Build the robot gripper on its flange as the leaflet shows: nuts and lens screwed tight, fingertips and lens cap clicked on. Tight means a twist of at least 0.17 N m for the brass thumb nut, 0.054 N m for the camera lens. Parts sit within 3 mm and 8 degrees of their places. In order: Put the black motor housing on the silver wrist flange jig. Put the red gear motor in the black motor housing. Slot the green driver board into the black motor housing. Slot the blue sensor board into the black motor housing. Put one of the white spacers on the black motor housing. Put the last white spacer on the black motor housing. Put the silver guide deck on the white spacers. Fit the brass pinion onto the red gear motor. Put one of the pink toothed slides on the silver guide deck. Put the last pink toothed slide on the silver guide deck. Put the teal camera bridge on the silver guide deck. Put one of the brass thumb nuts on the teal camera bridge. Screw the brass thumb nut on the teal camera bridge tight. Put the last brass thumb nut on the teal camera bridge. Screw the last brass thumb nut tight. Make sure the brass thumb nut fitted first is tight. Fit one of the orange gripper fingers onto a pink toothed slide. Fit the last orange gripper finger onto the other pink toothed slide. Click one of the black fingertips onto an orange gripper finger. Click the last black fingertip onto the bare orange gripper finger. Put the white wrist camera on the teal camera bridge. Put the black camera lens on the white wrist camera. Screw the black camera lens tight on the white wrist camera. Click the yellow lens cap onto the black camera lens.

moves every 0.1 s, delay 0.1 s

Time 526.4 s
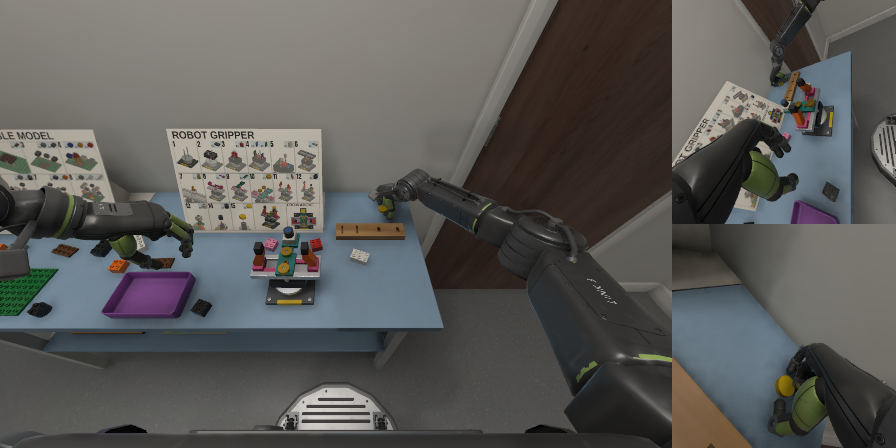C550 R540649389500600501473499596025t517519606i517574607m506544575r490540567l478540560e582580300 L425592308500600501422501437031t515476624i523430625m506430625r490459566l479461560e365555232 E500549

hold
R501501499t500505500i500495501
R501500499t501511500i501489501e500496500
Rt501511500i501489501
R502500498500501500500i501495500 L501499499
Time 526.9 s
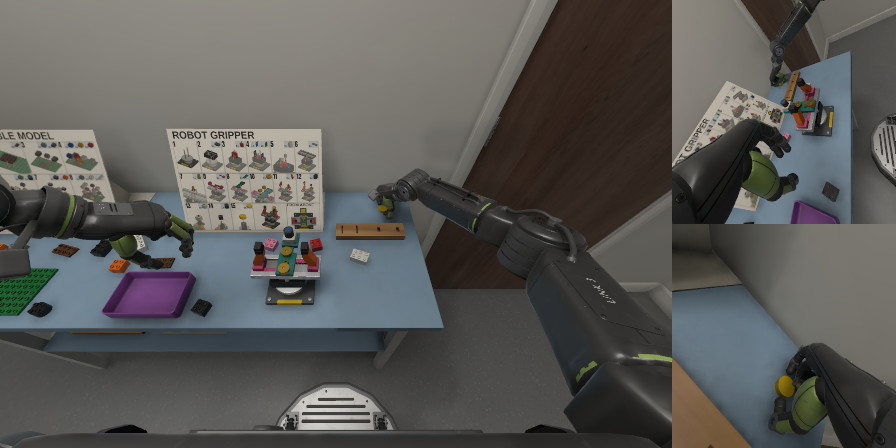C550 R539649389500600501473499596016t517525606i517568608m506544575r490540567l478540560e582579300 L425592308500600501422501437031t515476624i523430625m506430625r490459566l479461560e365555232 E500549

Rt499498500i500499499r500500499
Rt500500498i501495497m500500497r500500498l501500498
Rt500503497i501491496r500500497
Rt501506498m500500497r500500497l501500497
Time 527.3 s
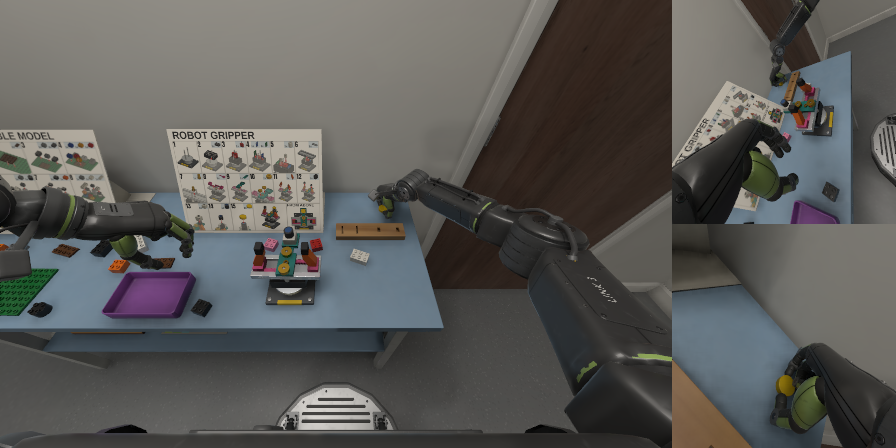C550 R540649389500600501474499597015t517525606i517566607m506544573r490540565l479540559e582579300 L425592308500600501422501437031t515476624i523430625m506430625r490459566l479461560e365555232 E500549

R500497499i501493499m500500497r500500497
R499486498i501492498m500500497r500500497l500500498
R497475496500498500500t500506498m500500497r500500497l500500498
R491472491500492500500m500500497r500500497l500500498
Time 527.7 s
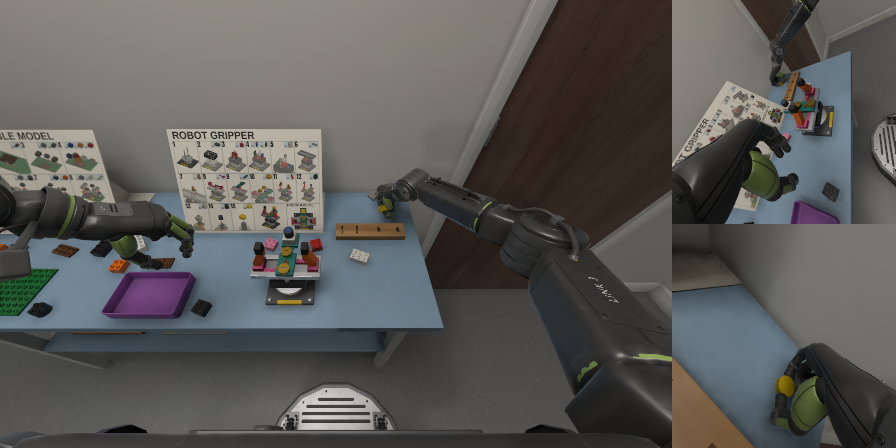C550 R539645388500600501474499597014t518526606i517566608m506544569r490540562l479540556e584577300 L425592308500600501422501437031t515476624i523430625m506430625r490459566l479461560e365555231 E500549

R482477485500485500500t500507497m500500497r500500497l500501498
R473478478500478501500i502491496m500500497l500501498
R467479473500474501500m500500497r500501498l500501498
R463478470500472500500t500508497i502490496m500500497l500501498
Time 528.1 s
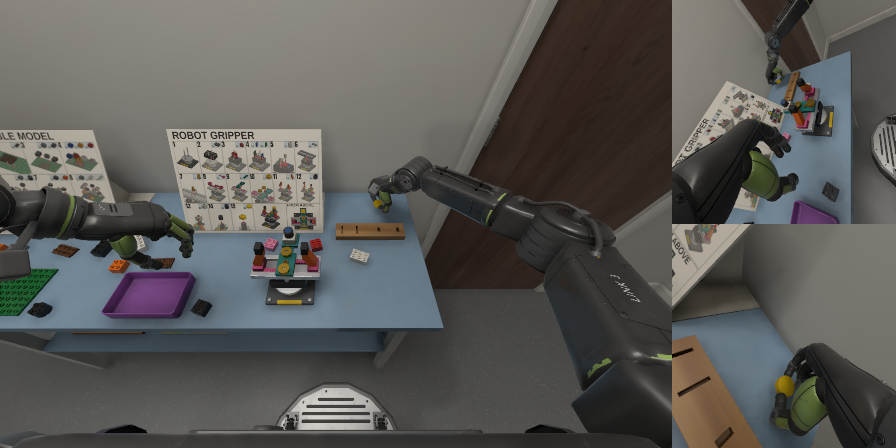C550 R530635381500600501450499587014t518526606i518566608m506544565r490540559l479541553e588574299 L425592308500600501422501437031t515476624i523430625m506430625r490459566l479461560e365555231 E500549

R462478470499471500500m500501498r500501498l500501498e496492504
R461477470499470500500r499501499e492491506
R461477469499470500500
R461477469499471500500i501490495r500502499
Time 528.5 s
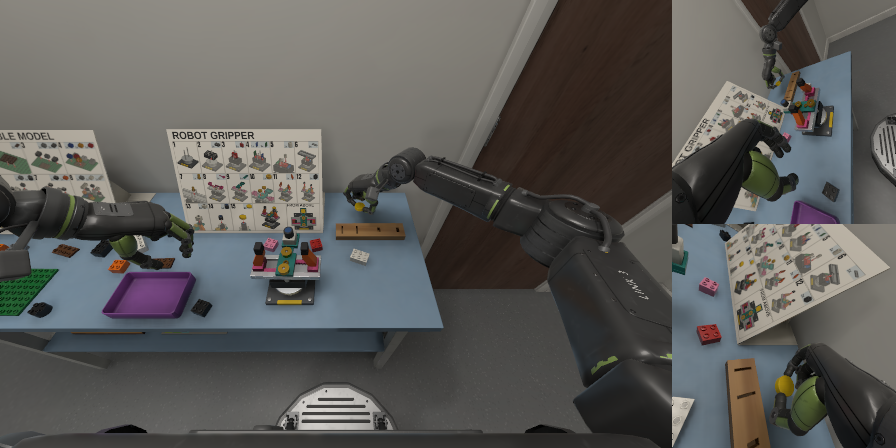C550 R513626368500600501418499558014t518526607i518566608m506545563r490541557l478542551e586570301 L425592308500600501422501437031t515476624i523430625m506430625r490459566l479461560e365555232 E500549

R462477469499471501500
R461477469499470501500
R461477469500470500500
R462477469500471500500
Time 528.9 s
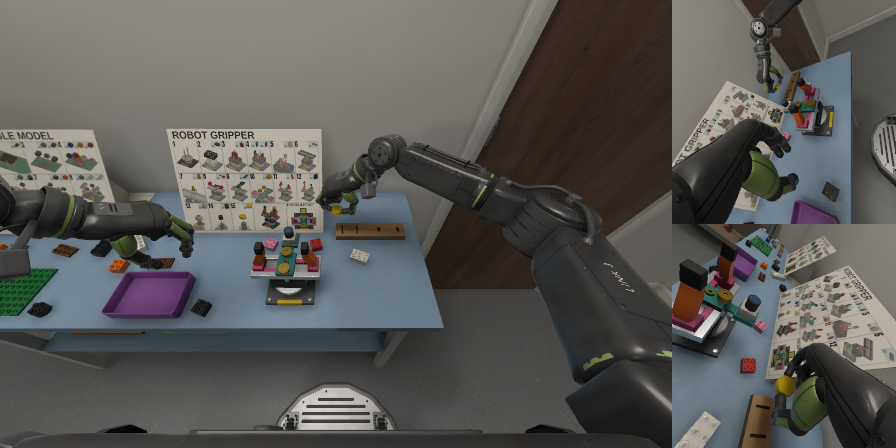C550 R496616355499600501401499517014t518526607i517566608m506545563r490543556l478542551e576569305 L425592308500600501422501437031t515476624i523430625m506430625r490459566l479461560e365555232 E500549

R463478469499471500500e466490509
R464479470499472500500
R465480472500474500500
R471485476500477500500
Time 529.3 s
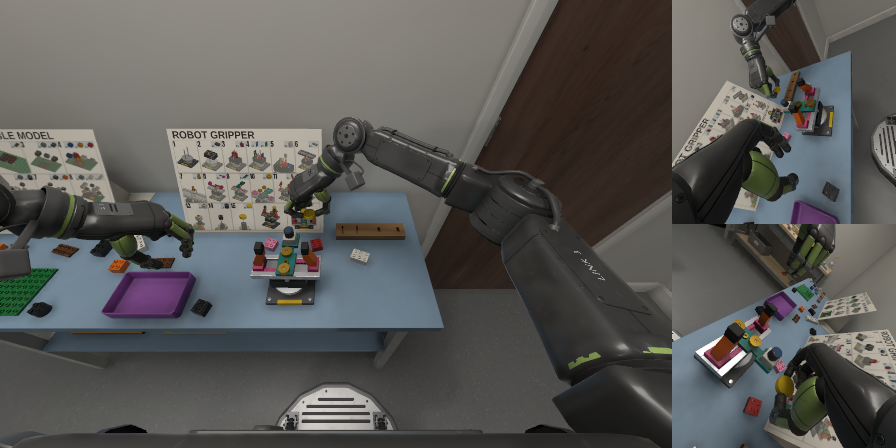C550 R479607343499600500403499474014t518526607i517566608m506545563r490543556l478542551e561565309 L426592308500600501422501437031t515476624i523430625m506430625r490459566l479461560e365555232 E500549

R479493482500481500500
R488504489499489500500
R496513495
R500512498
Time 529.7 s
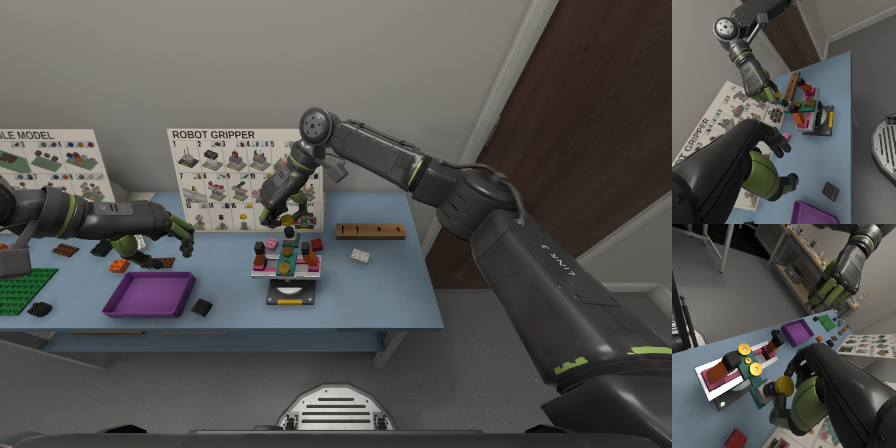C550 R471606337499600500412499453014t518526607i517566608m506545563r490543556l478542551e553565309 L426592308500600501422501437031t515476624i523430625m506430625r490459566l479461560e366555232 E500549

R501506499
hold
R501500498
hold
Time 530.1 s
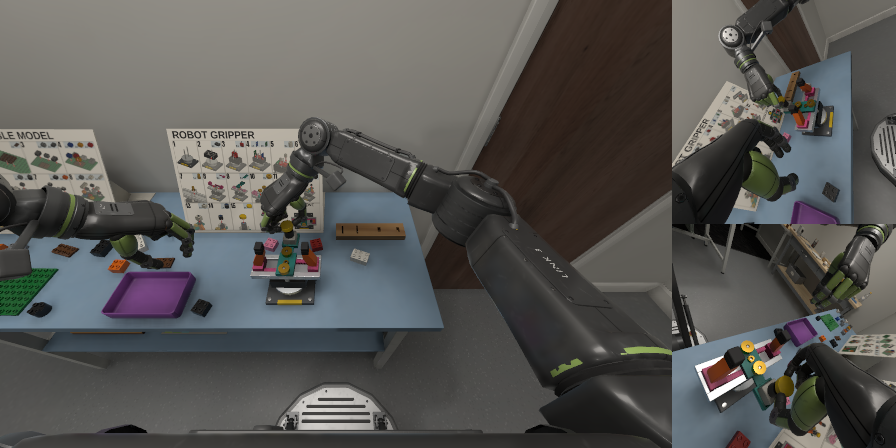C550 R471609336499600500412499453014t518526607i517566608m506545563r490543556l478542551e553567309 L426592308500600501422501437031t515476624i523430625m506430625r490459566l479461560e366555232 E500549

R501499499
hold
hold
R502500499502500502500
R503501499503500503500
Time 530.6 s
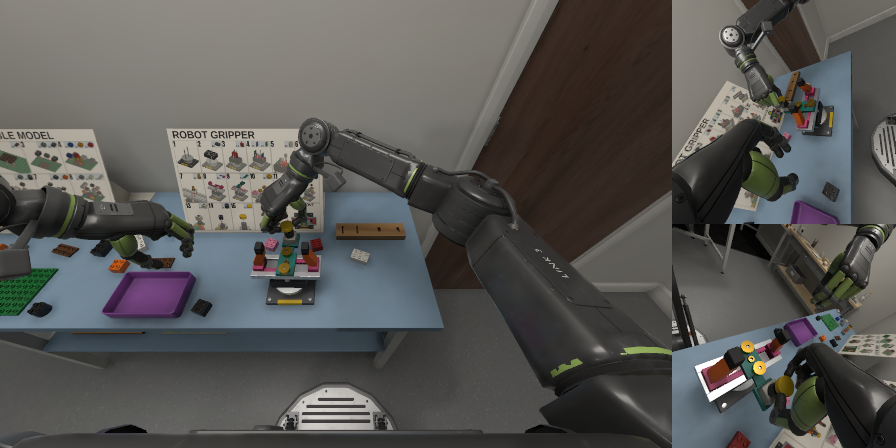C550 R471609336499600500412499453014t518526607i517566608m506545563r490543556l478542551e553567309 L426592308500600501422501437031t515476624i523430625m506430625r490459566l479461560e366555232 E500549

hold
hold
R501499499
hold
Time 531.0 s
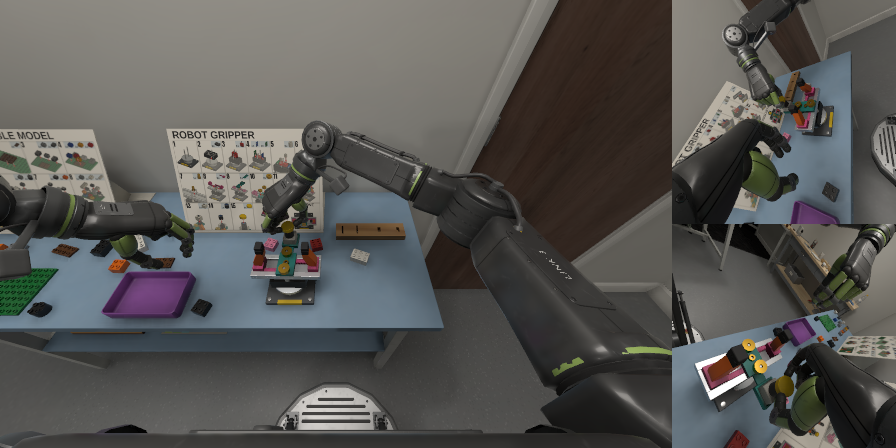C550 R471610336497600502412498453014t518526607i517566608m506545563r490543556l478542551e555568309 L426592308500600501422501437031t515476624i523430625m506430625r490459566l479461560e366555232 E500549

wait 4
Rt499508497i502490495
R502499499
hold
R501499499
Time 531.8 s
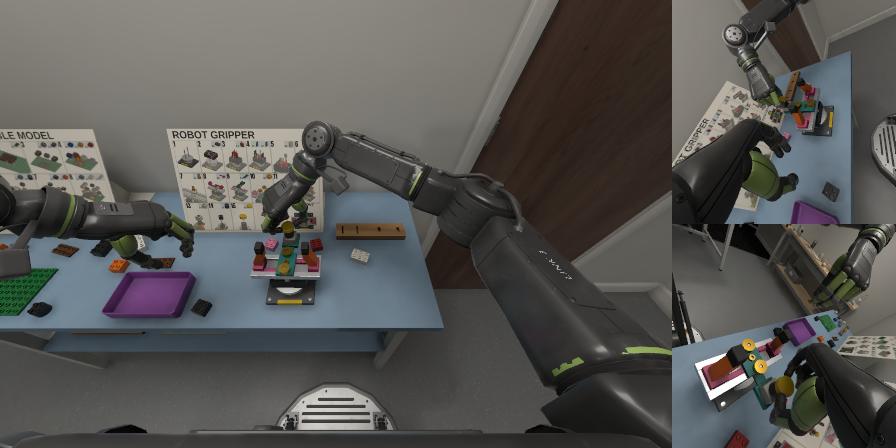C550 R471610336497600502412498453014t517526607i517566608m506545563r490543556l478542551e555568309 L426592308500600501422501437031t515476624i523430625m506430625r490459566l479461560e366555232 E500549

hold
hold
R501501499
R501503499
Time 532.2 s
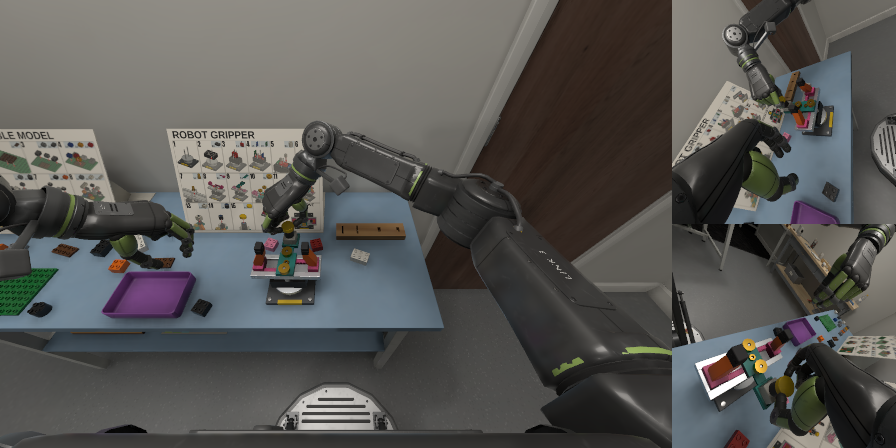C550 R471610336497600502412498453014t517526607i517566608m506545563r490543556l478542551e555568308 L426592308500600501422501437031t515476624i523430625m506430625r490459566l479461560e366555232 E500549

R501504499
R501503499
hold
hold
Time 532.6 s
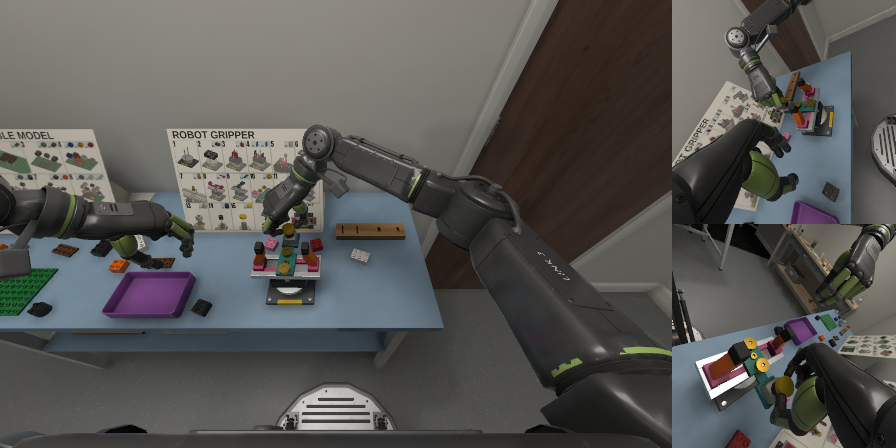C550 R471612336497600502412498453014t517526607i517566608m506545563r490543556l478542551e555569308 L426592308500600501422501437031t515476624i523430625m506430625r490459566l479461560e366555232 E500549

hold
R501499498t500514494i503484492m500500501r499500501
Rt502522489i505477486l500500501
R501500499t502523488i505477485r499500500
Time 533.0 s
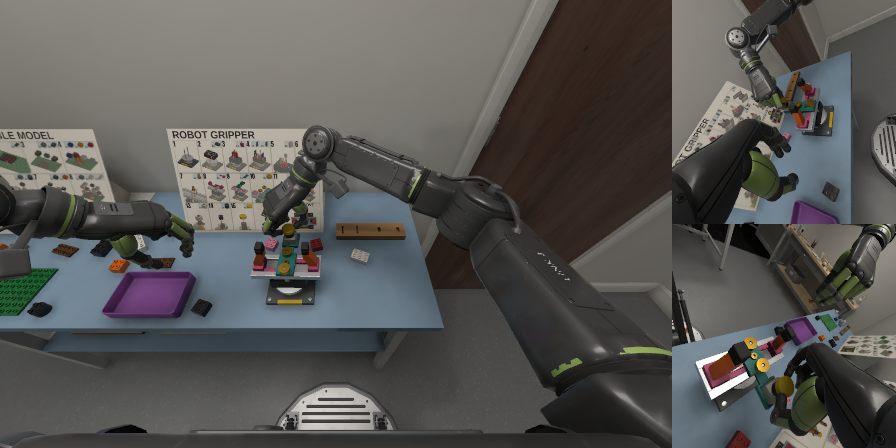C550 R471612336497600502412498453014t517527607i517566608m506545564r490543557l478542551e555569308 L426592308500600501422501437031t515476624i523430625m506430625r490459566l479461560e366555232 E500549

R501501499t502525488i505475484m500500499
R501502499l500500499
R501504499
R502505499
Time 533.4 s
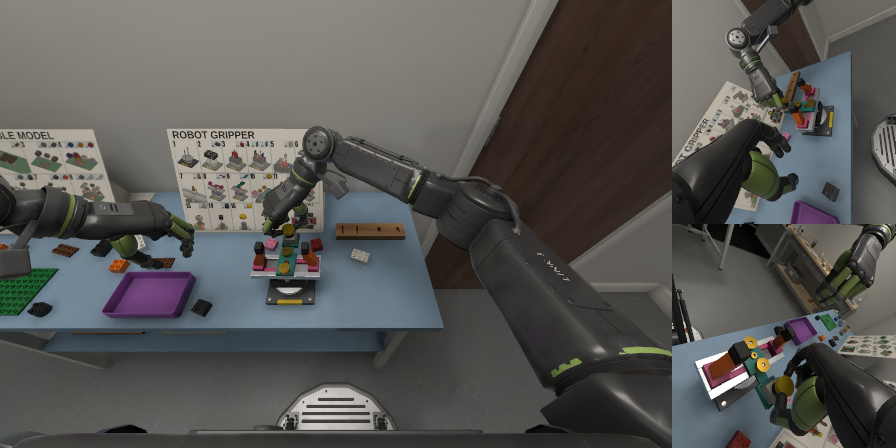C550 R471612337496600502412498453013t517527606i518566608m506545563r489543556l478542551e555569308 L426592308500600501422501437031t515476624i523430625m506430625r490459566l479461560e365555232 E500549

R502507499e499499500
Re499500500
hold
hold
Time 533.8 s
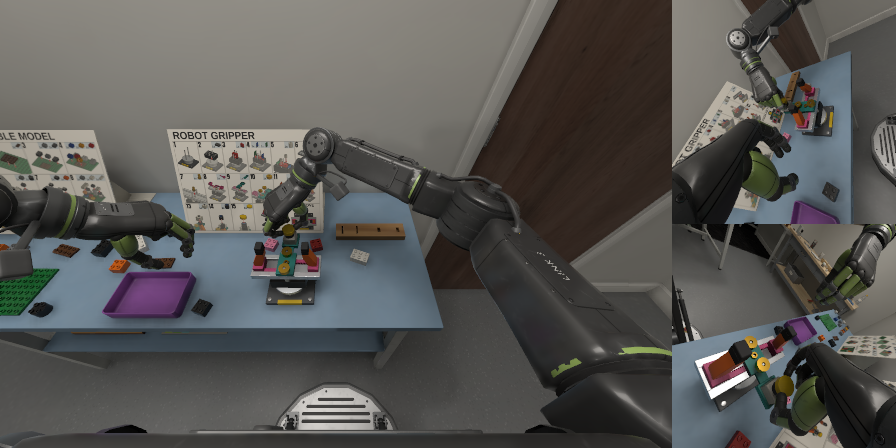C550 R471613337496600503412498453013t517527606i518566608m506545563r489543556l478542551e555569309 L426592309500600501422501437031t515476624i523430625m506430625r490459566l479461560e365555232 E500549

R501507499500500499500
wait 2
R502504498
R502501498
R501499499
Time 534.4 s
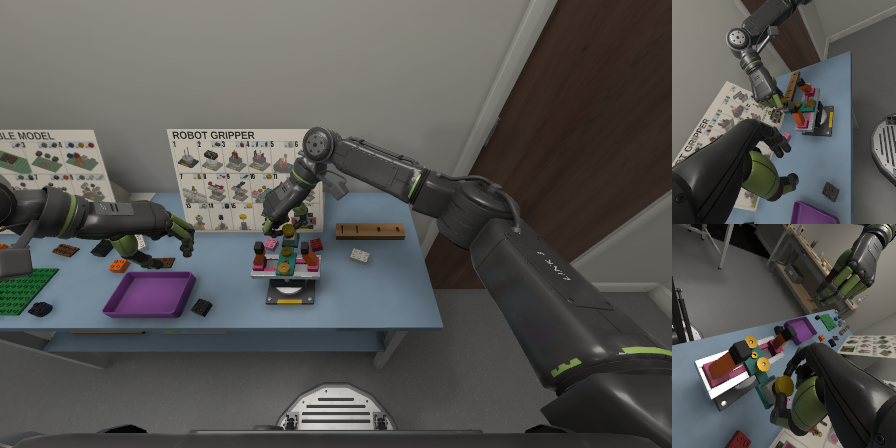C550 R471613337497600503412498453013t517527606i518566608m506545563r489543556l478542551e555569309 L426592309500600501422501437031t515476624i523430625m506430625r490459566l479461560e365555232 E500549

R501497499
R502497498 L502498498500500500500
R502497498
hold
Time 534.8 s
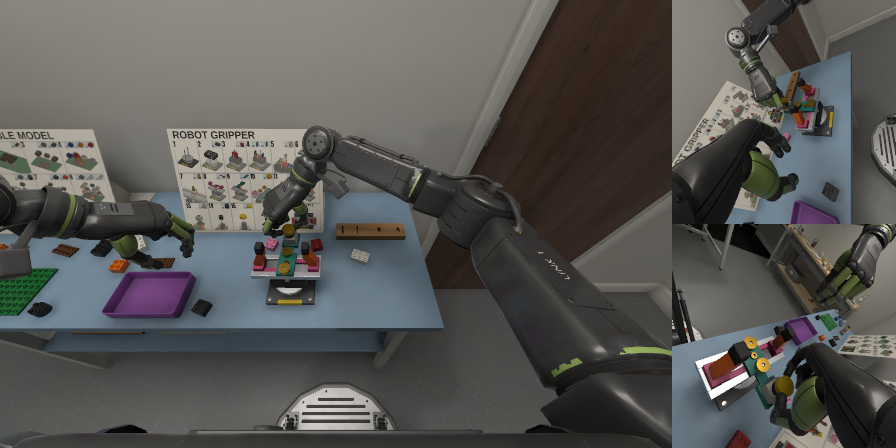C550 R471612336497600502412498453013t517527607i518566609m506545563r489543556l478542551e555568308 L426592308500600501422501437031t515476624i523430625m506430625r490459566l479461560e366555232 E500549

L501499499
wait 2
R500499499
hold
R500500499
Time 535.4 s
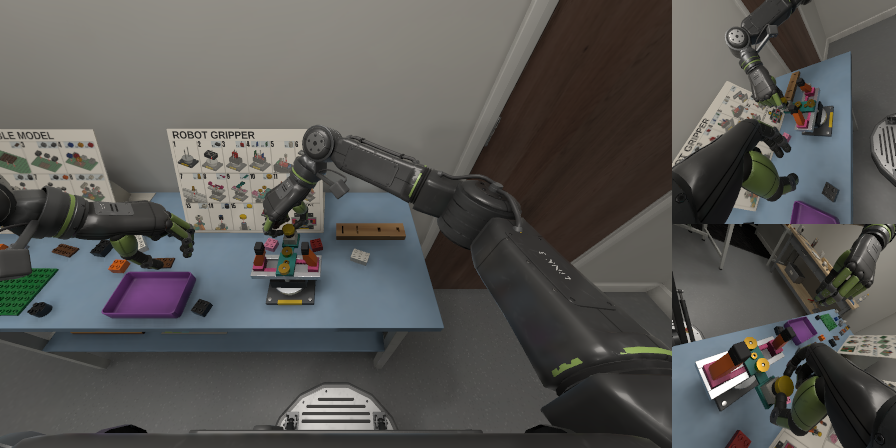C550 R471612336497600502412498453013t517527607i518566609m506545563r489543556l478542551e555568308 L426592308500600501422501437031t515476624i523430625m506430625r490459566l479461560e366555232 E500549

R501501499
hold
hold
hold
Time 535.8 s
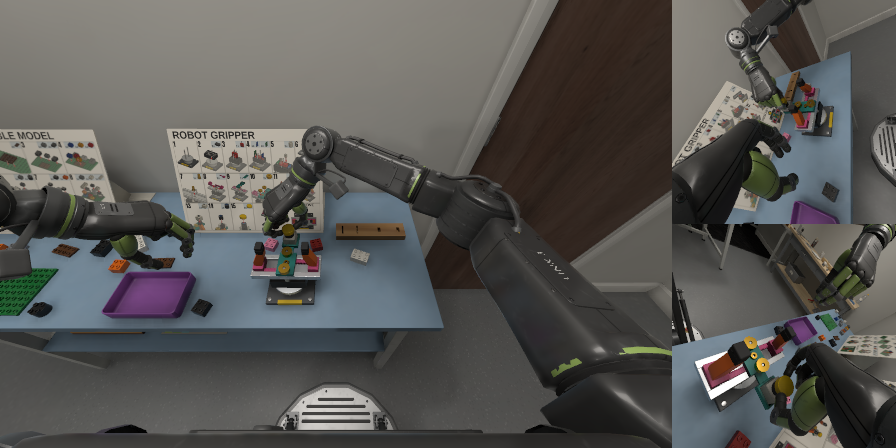C550 R471612336497600503412498453014t517527607i518566609m506545563r489543556l478542551e555568309 L426592308500600501422501437031t515476624i523430625m506430625r490459566l479461560e365555232 E500549

hold
Rt502519491i503479488
Rt501507498i501492497
Rt500499500i500501500
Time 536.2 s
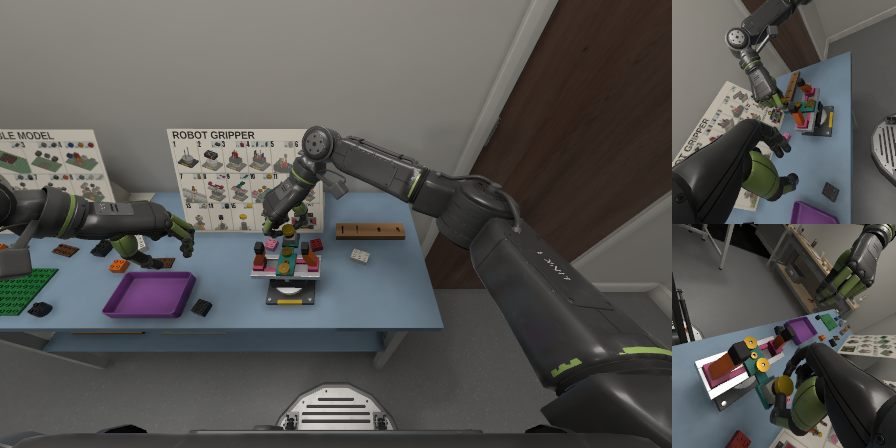C550 R471612337497600503412498453014t518527607i519566609m506545563r489543556l478542551e555568308 L426592308500600501422501437031t515476624i523430625m506430625r490459566l479461560e366555232 E500549

Rt499497500i499503500
Rt499495500i499506500
Rt498493500i498508499m500499505r500500502l501498504
Ri498505499m500499506r500498506l500499503
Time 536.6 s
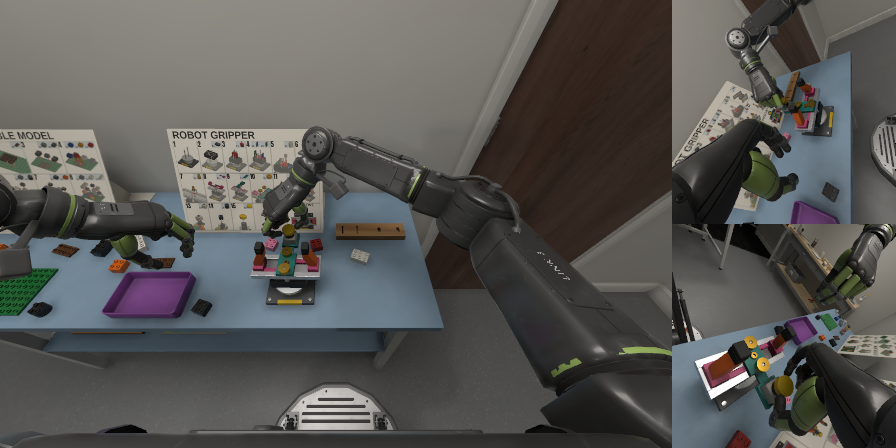C550 R471613336497600502412499453021t517522607i518571609m506545564r489542557l478541551e555568308 L426592308500600501422501437031t515476624i523430625m506430625r490459566l479461560e366555232 E500549

Rt500499499i499502499m500500506r500499505l501498506
Rm500500506
Ri500499500m500500505r500500502l500500503
Rt500501500m500499504r500500502l500500502
